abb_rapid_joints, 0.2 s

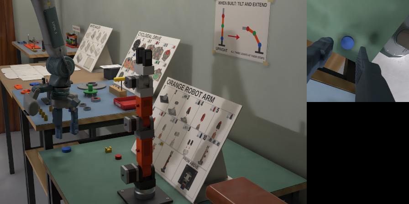R joints -20 63 104 0 17 -86, 487 164 71, -7 -2 -100, -96 -27 7, 46. Torso joints 300. Base. Camera 192 -1162 567, 43 86 -27, 89 -45 0
MoveAbsJ [-19.8,62.7,104.5,0.1,16.8,-85.8], vmax, fine, tool0;
g_MoveTo 46.4;
Set_torso [299.6];
Set_base [0.0,0.0,0.0];

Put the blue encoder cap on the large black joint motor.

MoveAbsJ [-19.9,63.3,104.1,0.1,16.6,-85.7], vmax, fine, tool0;
Set_base [0.1,-0.1,0.0];
